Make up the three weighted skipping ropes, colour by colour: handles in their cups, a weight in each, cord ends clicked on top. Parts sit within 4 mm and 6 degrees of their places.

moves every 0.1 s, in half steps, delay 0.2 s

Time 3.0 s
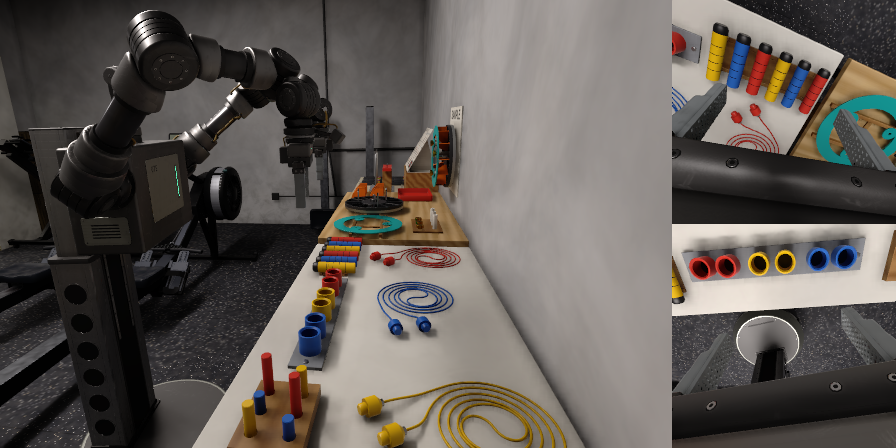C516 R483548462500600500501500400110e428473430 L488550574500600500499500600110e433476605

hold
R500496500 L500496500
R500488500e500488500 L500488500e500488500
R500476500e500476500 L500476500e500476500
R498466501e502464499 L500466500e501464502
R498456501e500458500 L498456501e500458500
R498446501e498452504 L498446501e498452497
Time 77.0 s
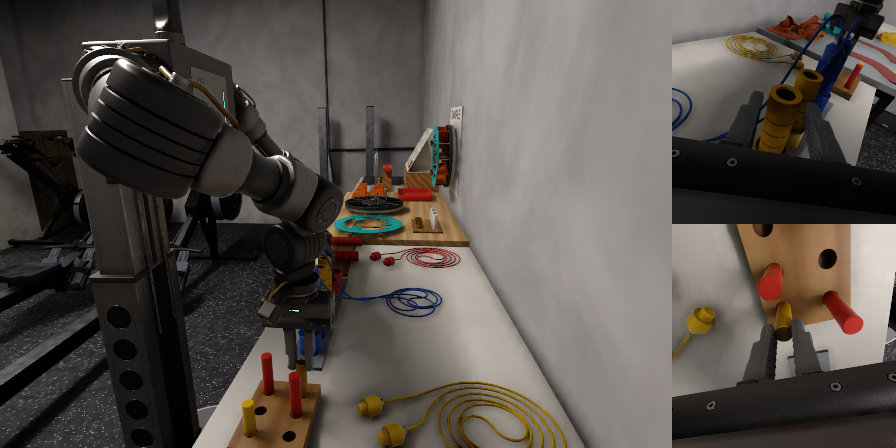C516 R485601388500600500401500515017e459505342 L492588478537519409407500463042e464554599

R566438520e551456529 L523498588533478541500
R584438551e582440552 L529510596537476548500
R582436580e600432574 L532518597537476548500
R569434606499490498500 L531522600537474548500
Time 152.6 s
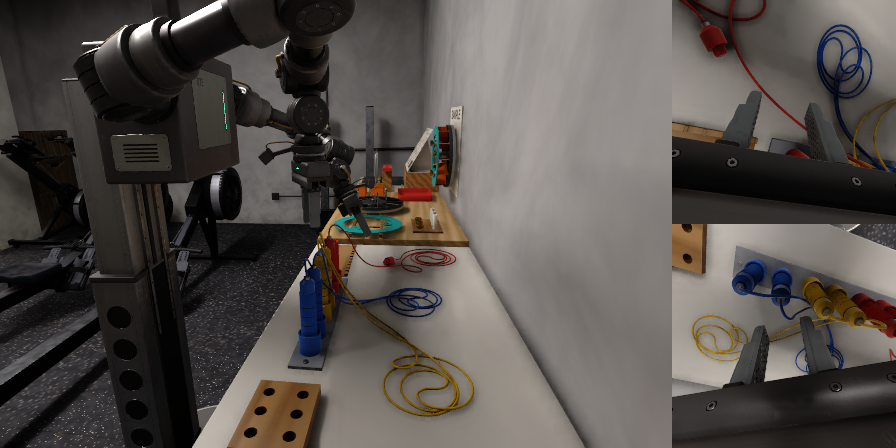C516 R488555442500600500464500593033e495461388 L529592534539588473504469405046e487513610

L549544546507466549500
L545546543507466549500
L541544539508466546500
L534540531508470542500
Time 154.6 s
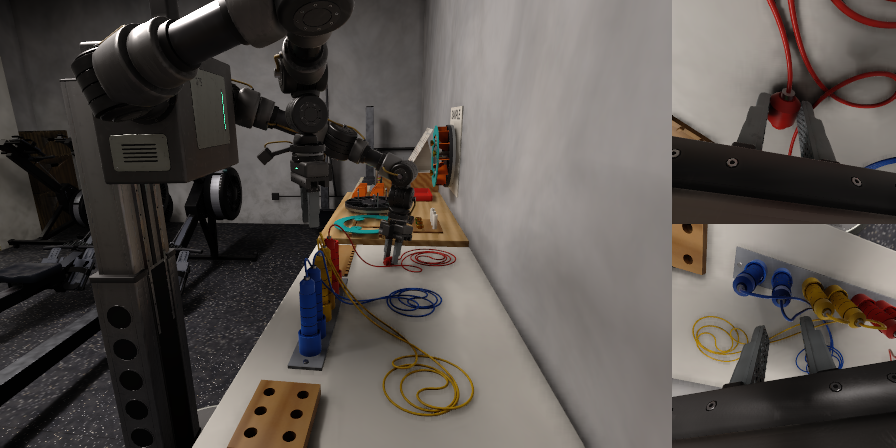C516 R488555442500600500464500593033e496461388 L545619549483598487558499418029e505521567

L498482501501502497500
L493462492500508491500
L484450484496514481500
L475444473494522469500
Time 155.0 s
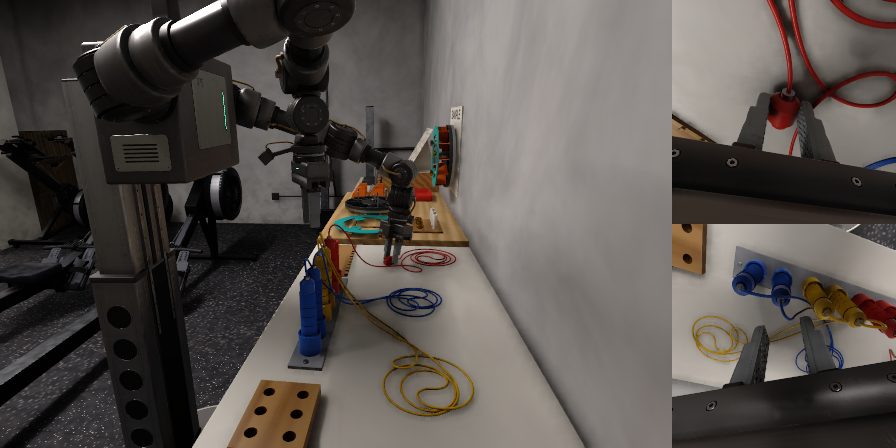C516 R489556442500600500464500593033e495461388 L545617549484598488557499418029e505518574

L472444467492528458500e451492613
L468442460491534452500
L466442457491536452500
L461442451490536450500
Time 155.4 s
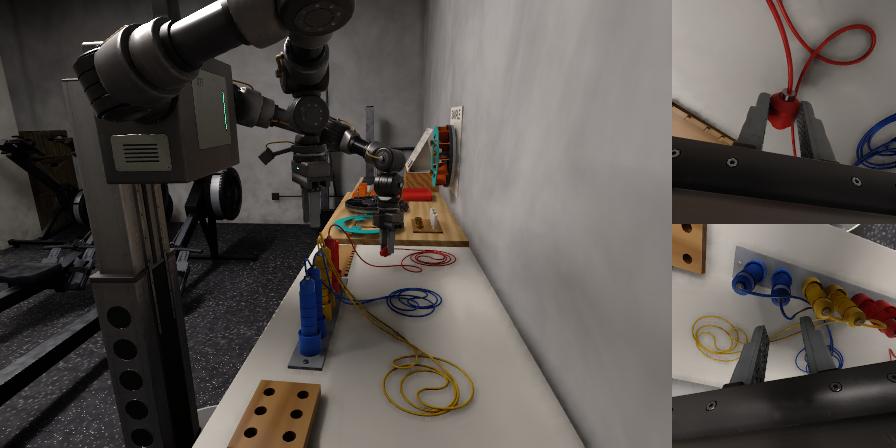C516 R488555442500600500464500593033e496461388 L541606544505599486541485410029e496516596

L460442449490536450500
L458442450490536450500
L458442450491536452500
L458444450492538449500
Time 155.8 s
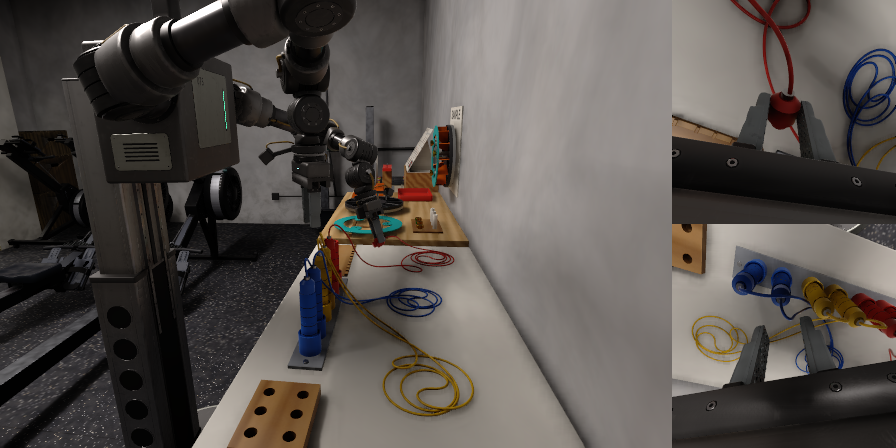C516 R488556442500600500464500593033e496461388 L533594535534591475510470405029e487516609

L455444450492538449500
L451444450491538448500
L450444448489536449500
L448446449489536449500
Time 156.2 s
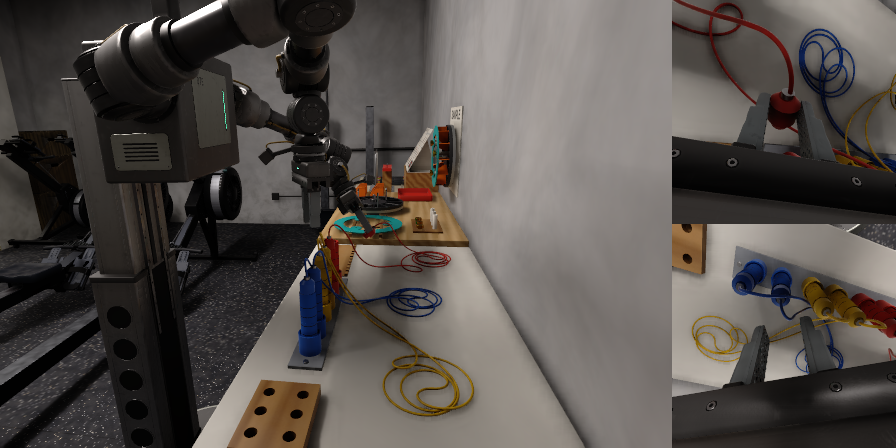C516 R488556442500600500464500593033e496461388 L525583525554574459475468409029e475521618

L448446449491536448500
L444446449491536448500
L442450450491536448500
L443460456492534449500
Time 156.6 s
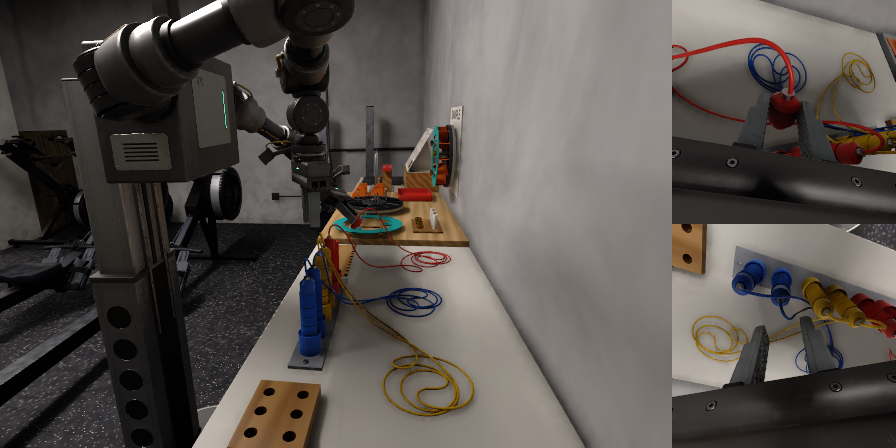C516 R488555442500600500464500593033e496461388 L514572515563551441444477420029e460533622

L447470463492532454500
L455486473493526463500e470520501
L468498484495518475500
L482504492498510488500
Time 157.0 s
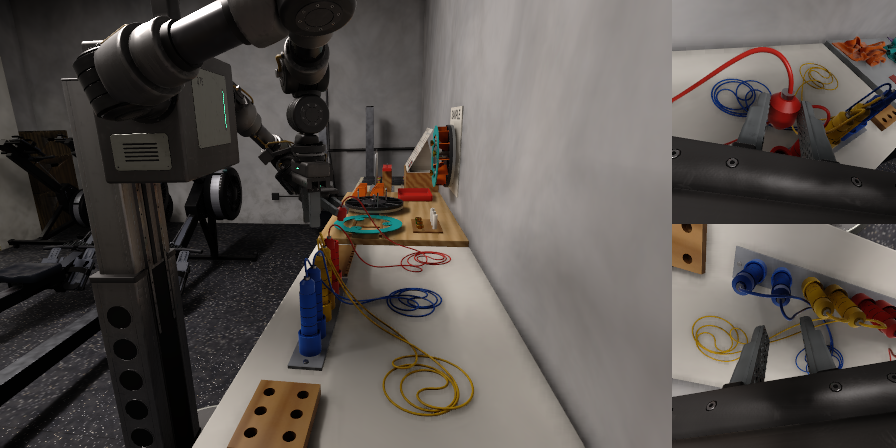C516 R488555442500600500464500593033e496461388 L503564507560527425423495436029e451540623

hold
hold
hold
L496524505499500498500
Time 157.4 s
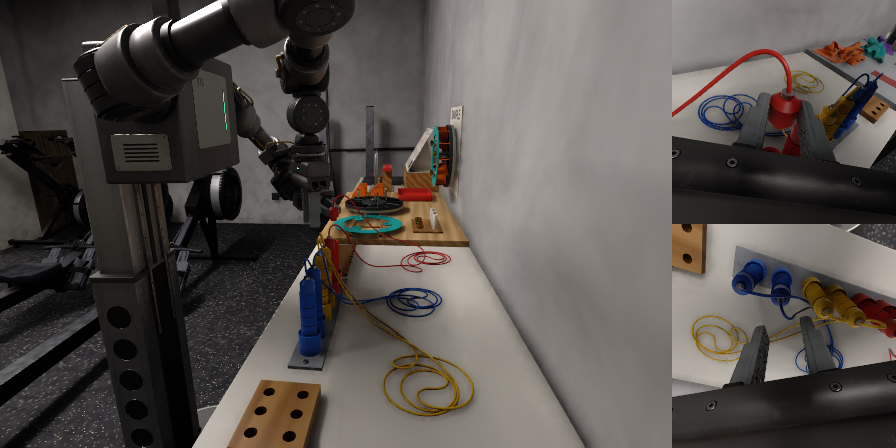C516 R488555442500600500464500593033e496461388 L500565506558521421419500441029e449540623

L492548509496500498500
L491566508
L498566504
L500552500
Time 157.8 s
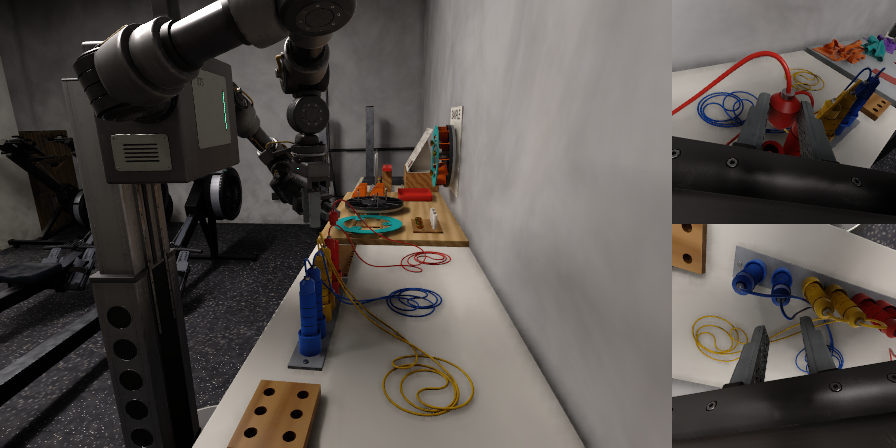C516 R488556442500600500464500593033e496461388 L499571507558519421419500441029e446543622

L502536499
L500522500
L500520500
L498522501
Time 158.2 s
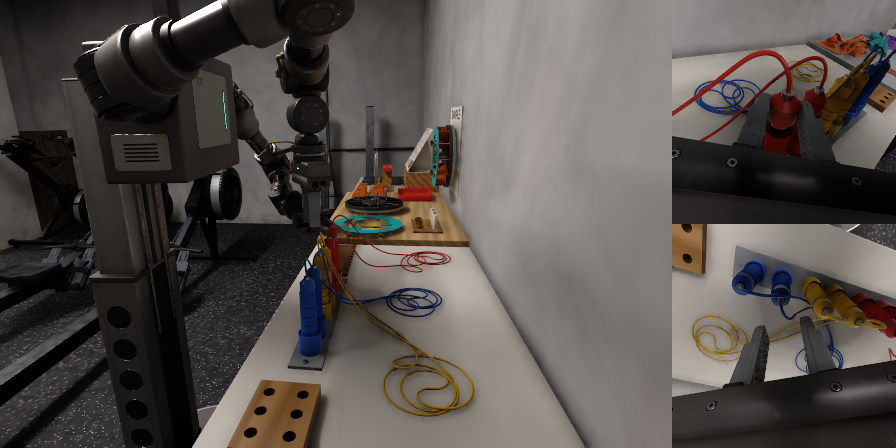C516 R488556442500600500464500593033e496461388 L499580507558519421419500441029e445546620

L498526501
L498528501
L498530501
hold
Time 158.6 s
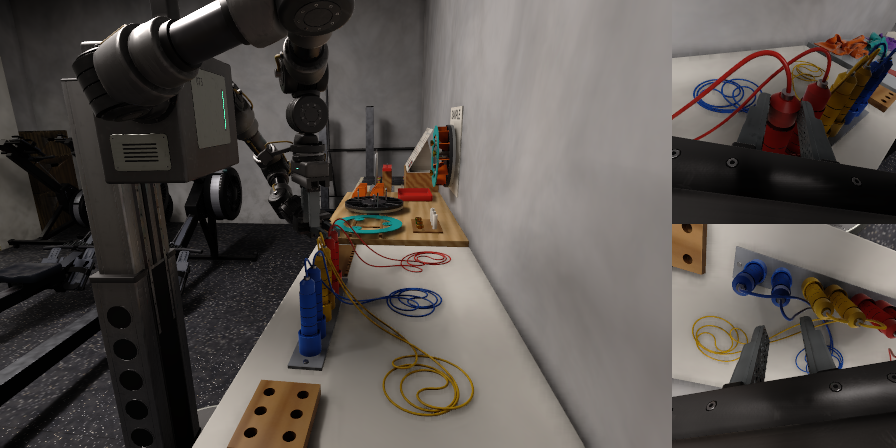C516 R488555442500600500464500593033e496461388 L499582507558517420419500441029e444547619

L501524502
hold
hold
hold
L499514503
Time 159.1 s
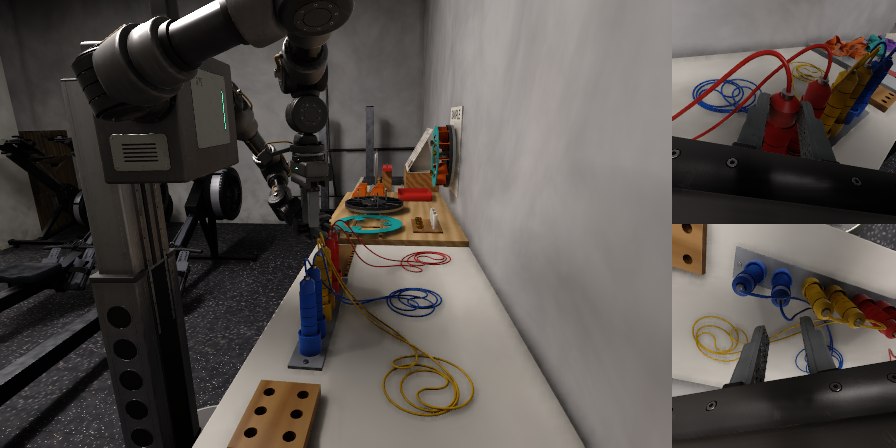C516 R488555442500600500464500593033e496461388 L499583507558516420419500441029e444548619

L499502503507500505500
L501492502
L501484502504500500500
L500484500
L500490500501500497500
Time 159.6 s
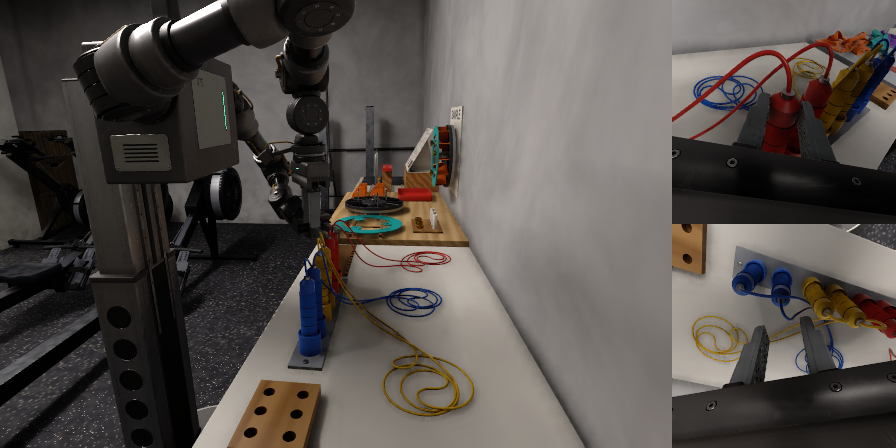C516 R489556442500600500464500593033e495461388 L499582507558520421419500441029e445546620

hold
L500498500
hold
L500504500
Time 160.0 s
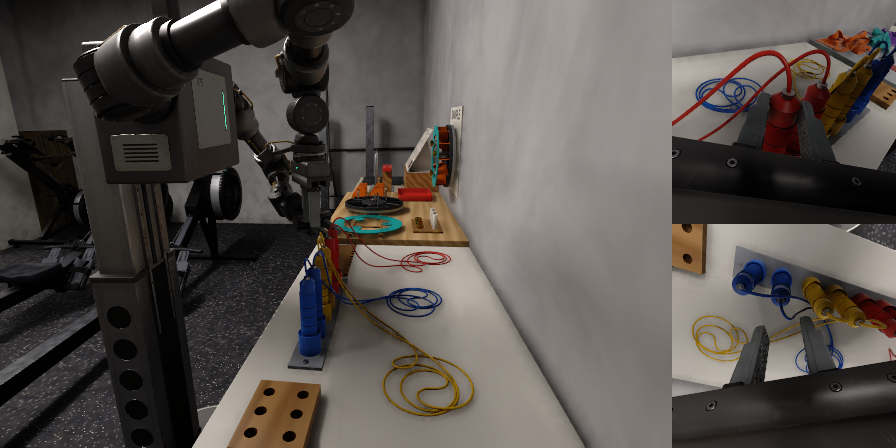C516 R488555442500600500464500593033e495461388 L499581507558520421419501441029e445546620

L500510500
L500512500500500500517
L500508500
hold
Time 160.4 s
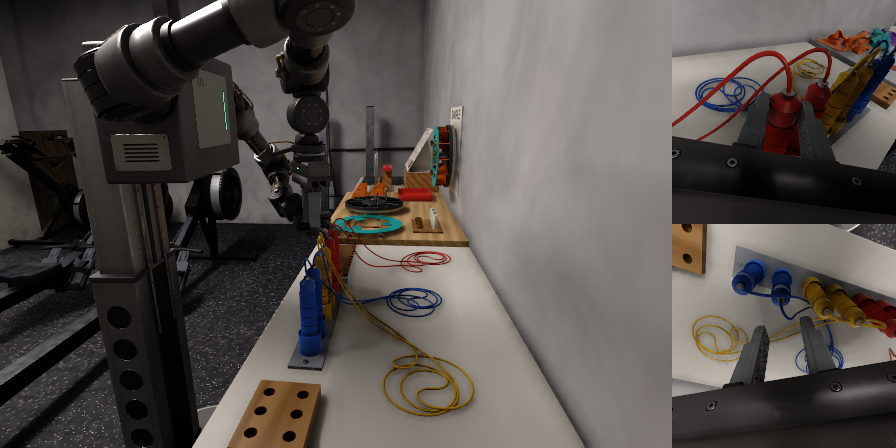C516 R488555442500600500464500593033e496461388 L499582507558519421419501441029e444547620

hold
hold
hold
hold
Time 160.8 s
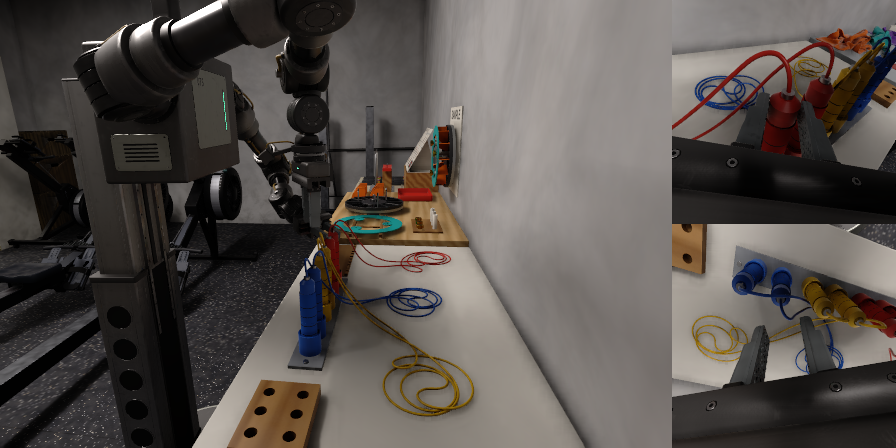C516 R488555442500600500464500593033e496461388 L499583507558520421419501441044e444547619

hold
L492498509e499490507
L478490526
L467474544500500500534
L459456553
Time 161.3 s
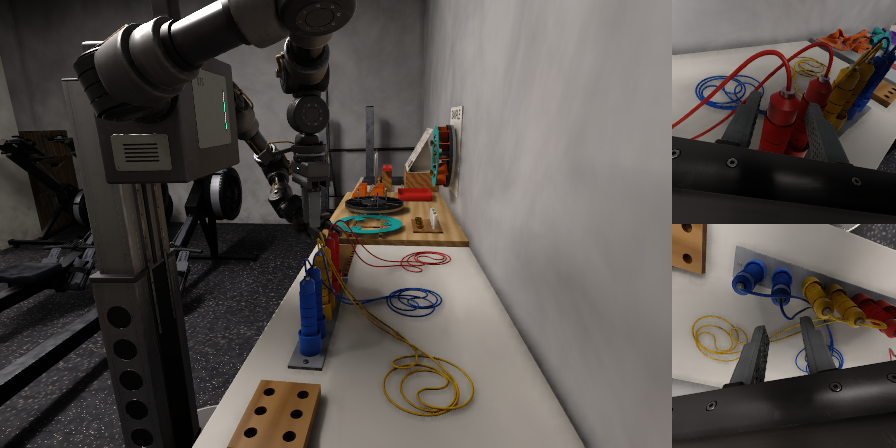C516 R489555442500600500464500593033e496461388 L497582509558520421419501441046e444545621

L459438553
L462430547
L472440539
L479464528
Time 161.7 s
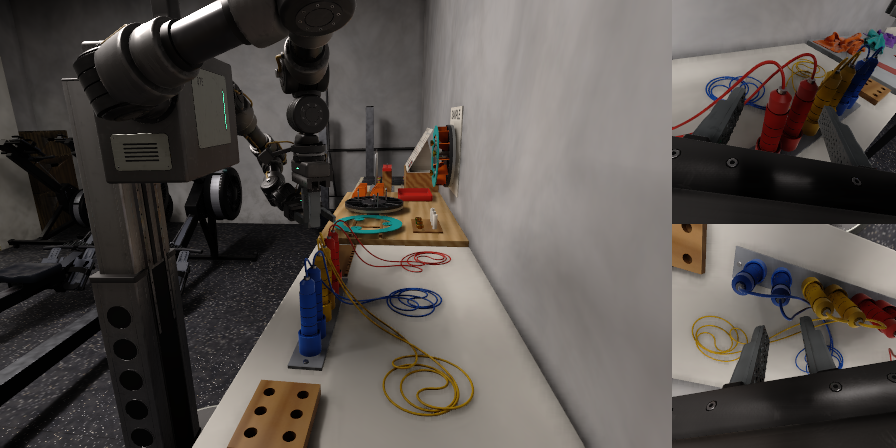C516 R488555442500600500464500593033e496461388 L489571520558520421419501441080e437533631

L488484516
hold
hold
hold
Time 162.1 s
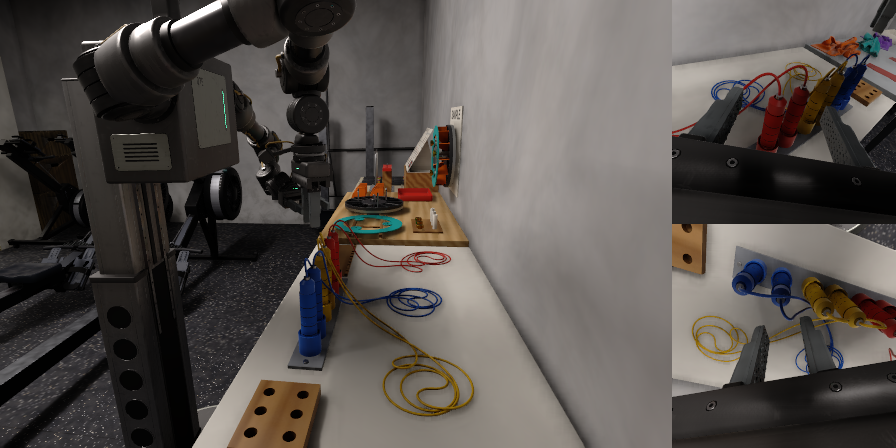C516 R488555442500600500464500593033e496461388 L486566524558520421419501441080e435527635

hold
hold
hold
hold
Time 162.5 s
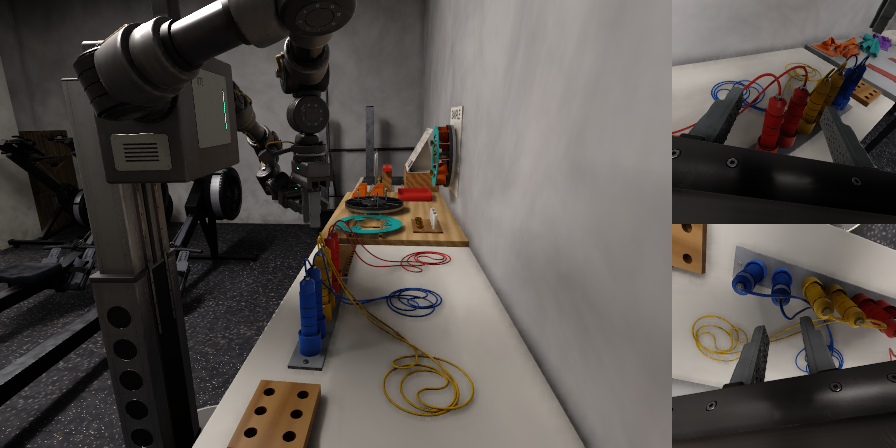C516 R488555442500600500464500593033e496461388 L487566524558520421419501441080e435527635

hold
hold
hold
hold
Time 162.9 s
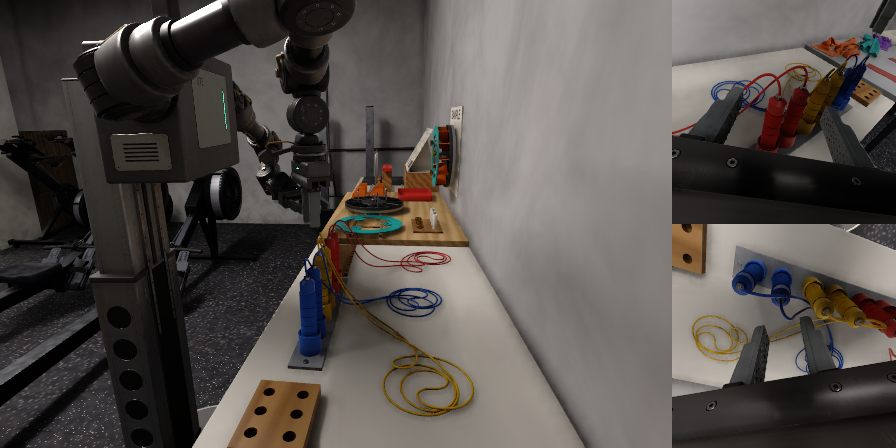C516 R488555442500600500464500593033e496461388 L487566524558520421419501441080e435527635

done
